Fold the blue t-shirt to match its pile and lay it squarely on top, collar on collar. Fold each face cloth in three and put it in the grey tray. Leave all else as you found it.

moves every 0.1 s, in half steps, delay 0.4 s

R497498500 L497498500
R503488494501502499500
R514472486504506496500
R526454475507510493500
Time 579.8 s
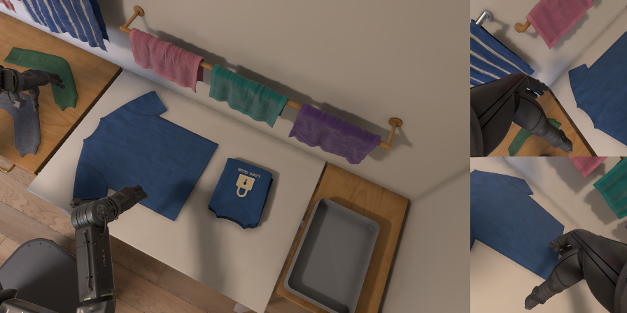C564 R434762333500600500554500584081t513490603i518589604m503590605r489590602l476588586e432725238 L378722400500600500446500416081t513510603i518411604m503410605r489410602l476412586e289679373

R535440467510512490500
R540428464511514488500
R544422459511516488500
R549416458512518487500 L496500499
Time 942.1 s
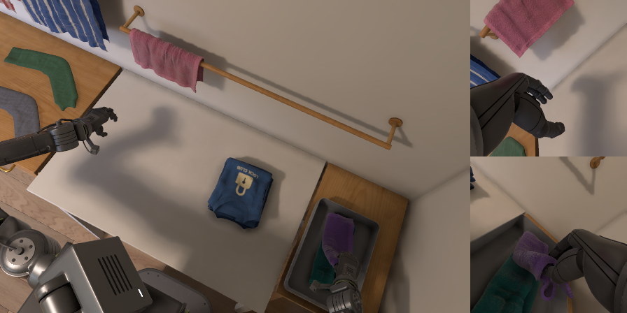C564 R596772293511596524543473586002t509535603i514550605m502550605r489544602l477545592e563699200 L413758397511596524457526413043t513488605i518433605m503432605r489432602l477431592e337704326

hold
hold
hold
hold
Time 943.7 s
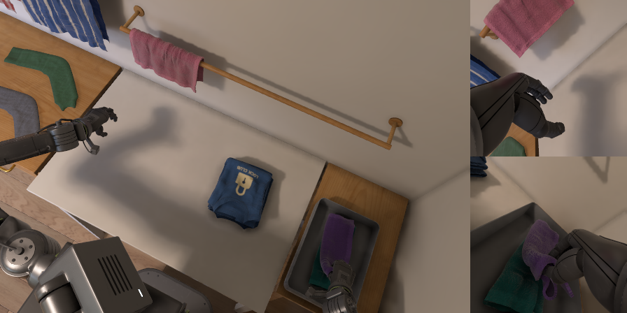C564 R593780288508598518543481588002t509535603i514550605m502550605r489544603l477545592e563700200 L413758397511596524457526413043t513488605i518433605m503432605r489432602l477431592e337704326

R496512493496500502500
R497512492
R497510492497500503500
R496510493497500503500
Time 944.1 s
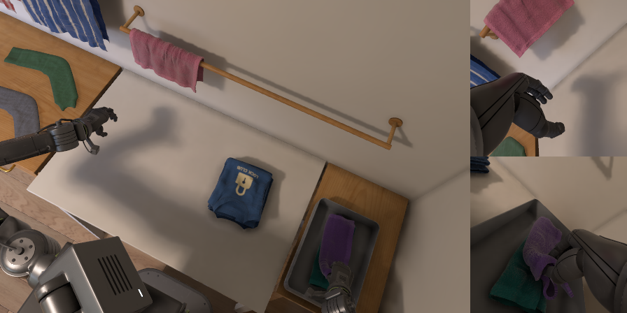C564 R593782287507599515544483588002t509535603i514549605m502549605r489544603l477545592e564700201 L413758397511596524457526413043t513488605i518433605m503432605r489432602l477431592e337704326

R496510493496500502500
R496512493496500502500
R496512493
R496512493496500502500
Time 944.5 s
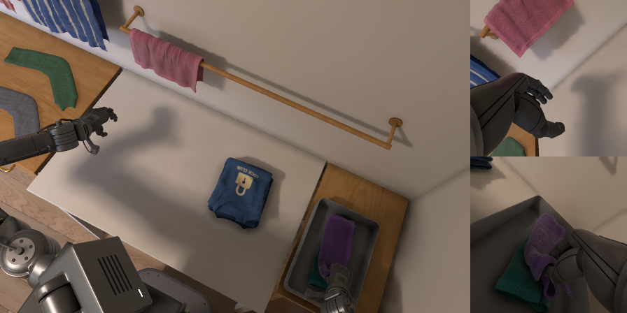C564 R592784286506599513544485589002t509535603i514549605m502549605r489544603l477545592e564701201 L413758397511596524457526413043t513488605i518433605m503432605r489432602l477431592e337704326

R497512494
hold
R497504497
hold
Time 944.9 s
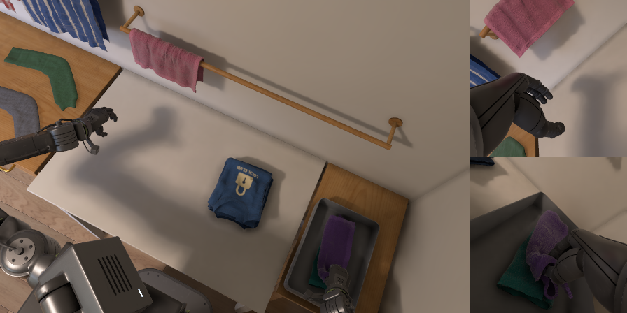C564 R592787285505599511544488589002t509535603i514549605m502549605r489544603l477545592e564701202 L413758397511596524457526413043t513488605i518433605m503432605r489432602l477431592e337704326

hold
hold
R501498499494500503500t507526487i503482493
R501498499489500506500t505515494i503488496m501495498r500502500l499503500
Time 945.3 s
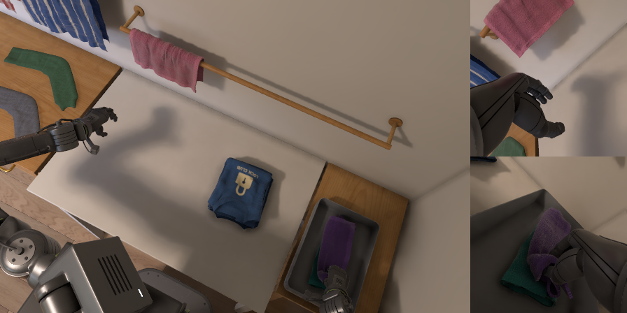C564 R592788284505599510544489589002t509535603i514549605m502549605r489544603l477545592e564701202 L413758397511596524457526413043t513488605i518433605m503432605r489432602l477431592e337704326

R500498497485500507500t503495500i502502499m501504500r501507499l499509500
R499498499485500507500t500494501i499501500m501501501l501505500
R497496497486500506500t501488501i499507500m500507501r501507500l500509500
R497496497487500507500t501492501i500503500m500503500r500504500l500504500
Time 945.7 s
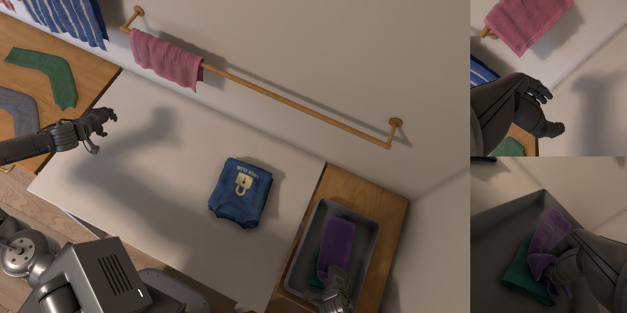C564 R592788284504600509544490589001t510535603i516549605m502549605r489544603l477545592e565701202 L413758397511596524457526413043t513488605i518433605m503432605r489432602l477431592e337704326

R497498497487500507500t500491501i500507500m500507500r499508500l500508500
R497498497487500507500t500499500i500501500m500501500r499503500l500503500
R497498497487500505500t500495500i500506500m500506500r500507500l500507500
R497498497487500505500t500499500i500501500m500502500r500502500l500502500
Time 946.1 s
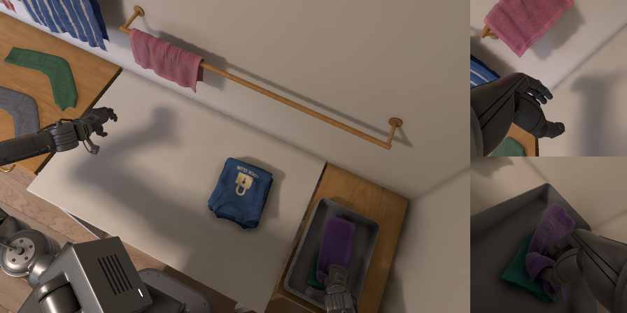C564 R591788284500600500544500590011t512528604i518552606m503552606r490551602l477552592e565701204 L413758397511596524457526413043t513488605i518433605m503432605r489432602l477431592e337704326

R498498496489500506500t500494500i500506500m500507500r500507500l500506500
R498498496487500507500t500499500i500501500m500501500r500502500l500501500
R498498496487500507500t500494500i500506500m500506500r500506500l500506500
R496498496486500506500t500490500i500511500m500510500r500510500l500510500
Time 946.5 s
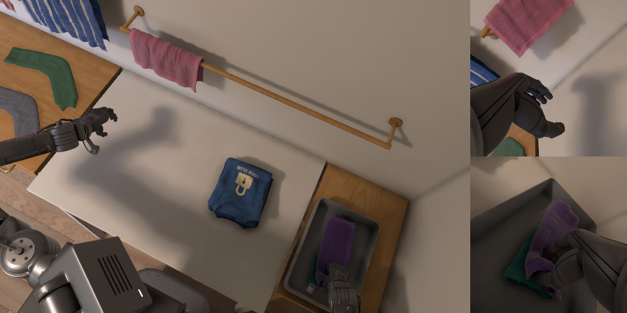C564 R591788283496600492544509589022t513522605i518557605m503557605r489557602l477559592e566702205 L413758397511596524457526413043t513488605i518433605m503432605r489432602l477431592e337704326

R496496493489500506500t500487500i500513500m500513500r500512500l501511500
R494494492490500504500i500512500m500511500r500509500
R496492490490500504500i500508500m500508500
R496488490490500504500i500505500m500505500l500502499
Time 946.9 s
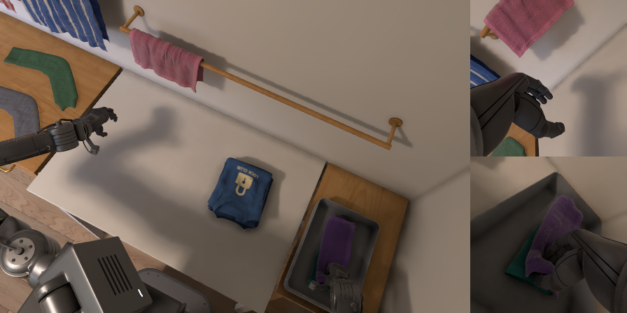C564 R591788283493599486544516588030t513518605i518560605m503561605r489562602l477563592e566703207 L413758397511596524457526413043t513488605i518433605m503432605r489432602l477431592e337704326

R496482490i500503499
R496474490499500501500
R496462493501500499500i500498500m500498500l500499500
R496452493504500498500i500497500m500497500l500498501
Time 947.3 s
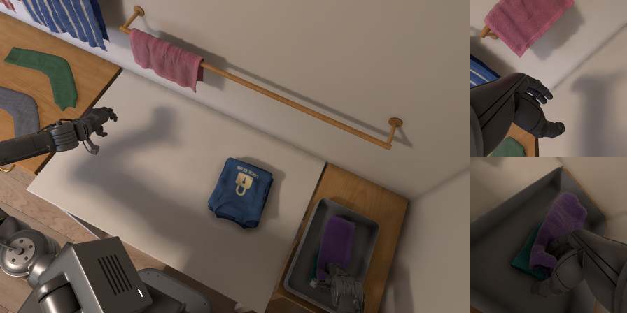C564 R590787281489597478543524587057t513505605i518575606m503575605r489574602l477575592e567703207 L413758397511596524457526413043t513488605i518433605m503432605r489432602l477431592e337704326

R497446494
R497446494504500498500i500499500m500499500l500502500
R499446499506500497500
R497448500507500496500t500499500r500501500
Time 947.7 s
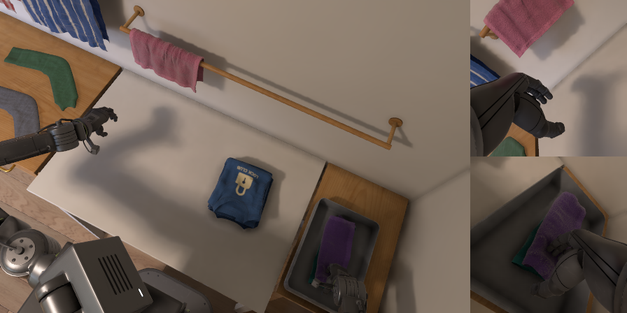C564 R589784280488596476543527586060t513504605i518578605m503577605r489575602l477576591e566701206 L413758398511596524457526413043t513488605i518433605m503432605r489432602l477431592e337704326

R496448504508500497500
R496448507510500496500m500501500
R495448511510500496500
R495446514510500496500t500499500i500501500r500501500l500502499e493498487
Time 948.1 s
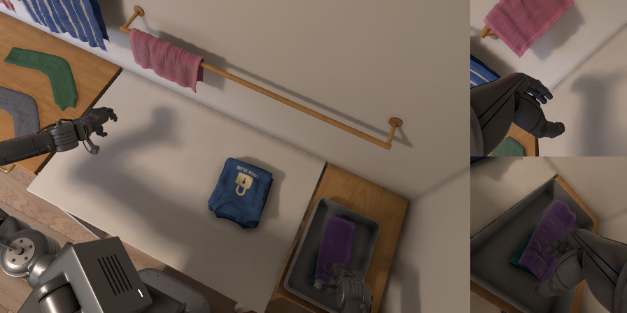C564 R589774279489597479543524587058t513504605i518575605m503575605r489575602l477576591e564698202 L413758397511596524457526413043t513488605i518433605m503432605r489432602l477431592e337704326

R493446516510500496500m500501500
R493446519510500496500t500499500i500501500r500501500
R492446523510500496500
R493448524508500497500l499503499
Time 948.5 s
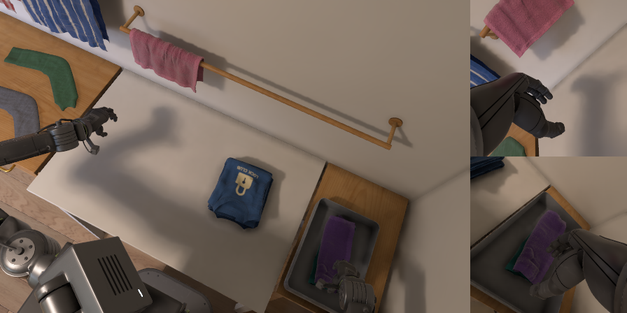C564 R589766281492598483544519588059t513504605i518575605m503575605r489575602l477576591e562695199 L413758397511596524457526413043t513488605i518433605m503432605r489432602l477431592e337704326

R495464517506500497500
R496482507
hold
hold
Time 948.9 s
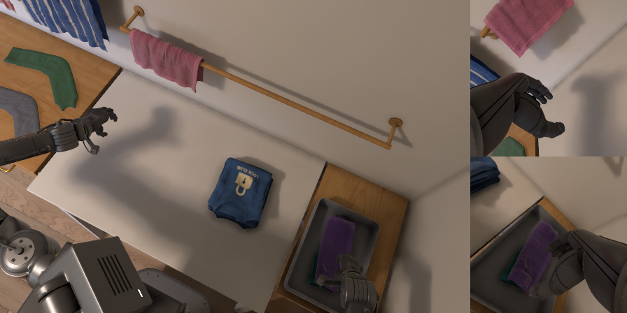C564 R588756285495599490544512589060t512503605i518576605m503576605r489576602l478575591e561695197 L413758397511596524457526413043t513488605i518433605m503432605r489432602l477431592e337704326

hold
B501504500
B502514500
B504529500
